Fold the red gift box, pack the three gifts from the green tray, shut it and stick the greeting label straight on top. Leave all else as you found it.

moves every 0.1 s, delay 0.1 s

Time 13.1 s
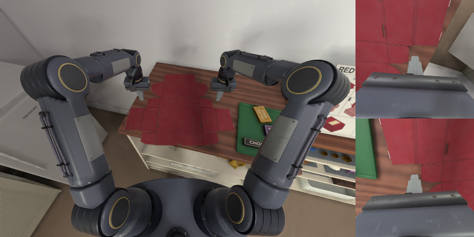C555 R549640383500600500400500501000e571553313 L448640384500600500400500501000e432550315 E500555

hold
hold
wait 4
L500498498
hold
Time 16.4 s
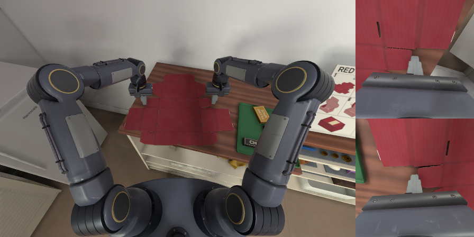C555 R545644384500600500400500501000e569554316 L450649385499600500400499501000e421559319 E500555

R487481500
R484483500
R480487500
R474495499
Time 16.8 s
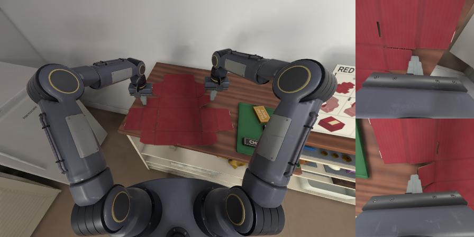C555 R540637384501600499400501501000e566552315 L449649385499600500400499501000e421559319 E500555

R469503499
R470506500
R473503500
R476505499
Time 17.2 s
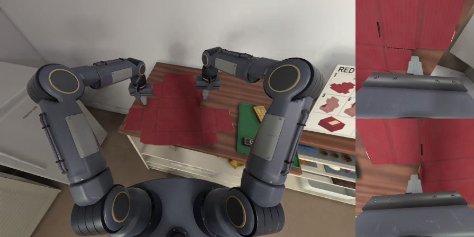C555 R530637384501600499400501501000e562553317 L450649385499600500400499501000e421558319 E500555

R477510499
R481514499
R486517500
R492518499
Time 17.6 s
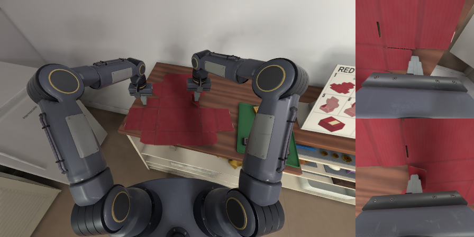C555 R520641384500600500400500501000e557555320 L450649385499600500400499501000e421558319 E500555

R496517499
R500511499 L504501499
L506500499
L507496499
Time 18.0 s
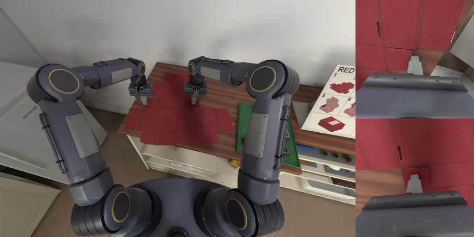C555 R518647384500600500400500501000e555557322 L450649385499600500400499501000e421559319 E500555

L507490499
L509483499
L511480499
L514480499
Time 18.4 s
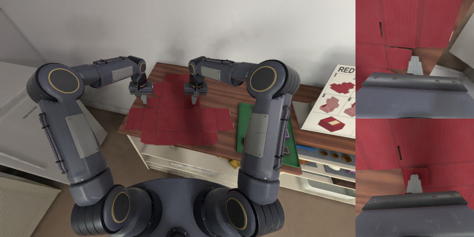C555 R518647384500600500400500501000e555557322 L451644385499600500400499501000e422557318 E500555

L517480499
L521482499
L524487498
L529496498
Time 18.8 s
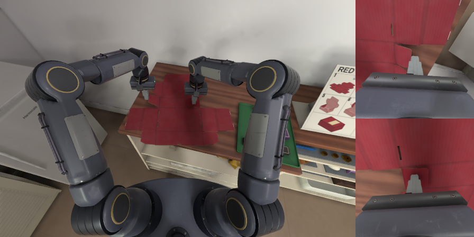C555 R518647384500600500400500501000e555557322 L455637385498600500400498501000e424555317 E500555

L534505498
L531504499
L529501499
L526504499
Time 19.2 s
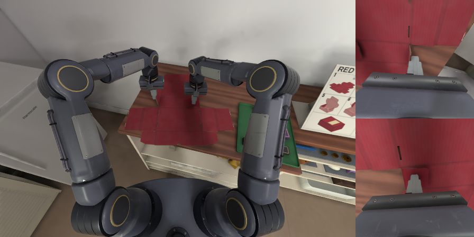C555 R518647384500600500400500501000e555557322 L467637384499600500400499501000e430555319 E500555

L523510499
L519514499
L514516499
L508517499
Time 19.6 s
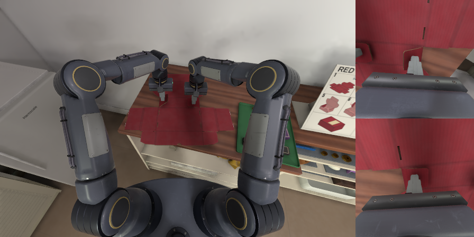C555 R518647384500600500400500501000e555557322 L477642384500600500400500501000e436558323 E500555

L504517499
L501510499
R500499499 L499501499
R500482499 L498483499e496497498
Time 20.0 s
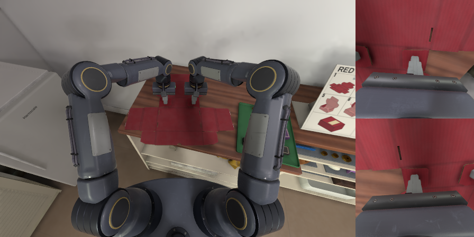C555 R518647384500600500400500501000e555557322 L479647384500600500400500501000e437560324 E500555

R503463498 L496464498
R511454492 L488454492
R521462484 L480462485
R530475477e524482475 L469475479
